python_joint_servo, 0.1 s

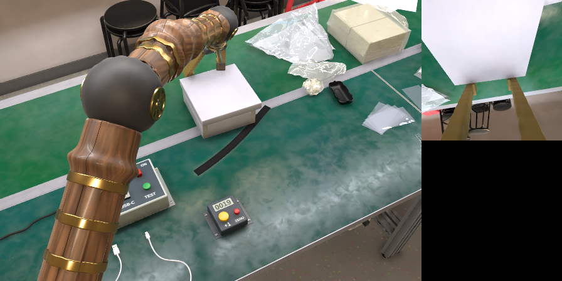R joints -47 53 62 28 43 123, 793 965 94, 4 50 -86, -100 7 0, 100. Camera 363 -54 994, 26 60 -76, 90 -43 -3
arm.servo_j([-0.813, 0.932, 1.086, 0.483, 0.758, 2.155])
arm.gripper.move(0.100)

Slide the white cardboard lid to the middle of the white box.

arm.servo_j([-0.806, 0.913, 1.125, 0.491, 0.747, 2.137])
